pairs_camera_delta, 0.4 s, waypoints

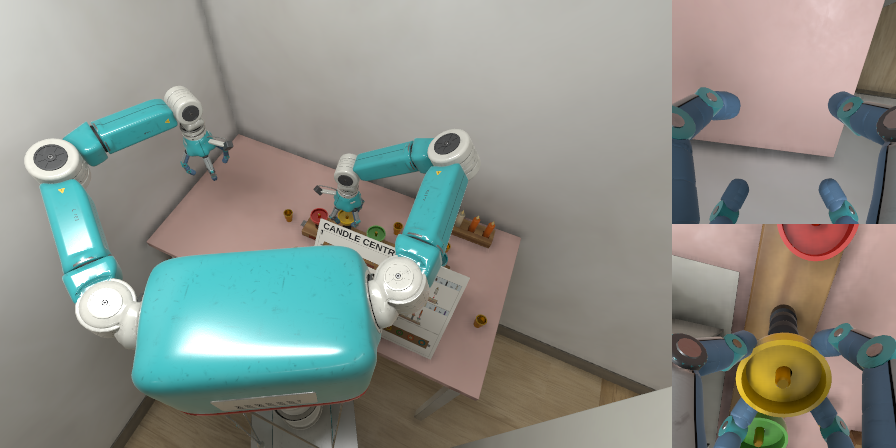R 34 -26 1232, 0 54 84, 83 -46 30, 53, tips 0 -32 123, 32 0 123, 0 34 123, -34 0 123. L -356 -163 1107, 0 53 85, 47 75 -47, 78, tips 0 45 123, 45 0 123, 0 -45 123, -45 0 123. Base. Camera 1177, 0 -54 -84

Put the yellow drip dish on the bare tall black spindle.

R: position x=+0 y=+3 z=+6 rotation rx=+0.1 ry=+0.0 rz=+0.0 grip=-15 thumb thumb_x=+0 thumb_y=+15 thumb_z=-5 index index_x=-22 index_y=+2 index_z=-7 middle middle_x=-2 middle_y=-24 middle_z=-8 ring ring_x=+23 ring_y=+2 ring_z=-8 | L: position x=+0 y=+0 z=+1 grip=+1 thumb thumb_x=+0 thumb_y=+0 thumb_z=+0 index index_x=+0 index_y=+0 index_z=+0 middle middle_x=+0 middle_y=-1 middle_z=+0 ring ring_x=+0 ring_y=+0 ring_z=+0 | base forward=+0 left=+0 turn_left=+0.0
